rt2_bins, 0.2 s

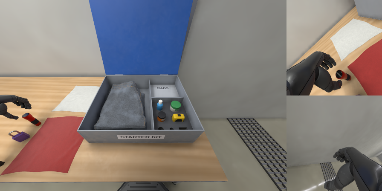R 398 -527 333, 24 -20 -95, 73 -61 31, 78, tips 15 0 124, 21 93 126, 4 93 125, -13 93 122, -27 92 108. L 423 631 122, -1 0 -100, -100 8 1, 49, tips 15 -16 125, 21 -79 126, 4 -80 125, -13 -80 121, -28 -81 109. Base. Head 0 38. Camera 125 1 525, 72 0 -69, 0 -100 0

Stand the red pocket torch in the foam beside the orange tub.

0 128 128 128 128 128 128 47 128 128 128 128 128 128 128 128 128 128 128 128 128 128 128 128 128 117 128 126 128 134 128 128 128 128 129 128 128 129 128 128 128 128 128 128 128 128 128 128 128 128
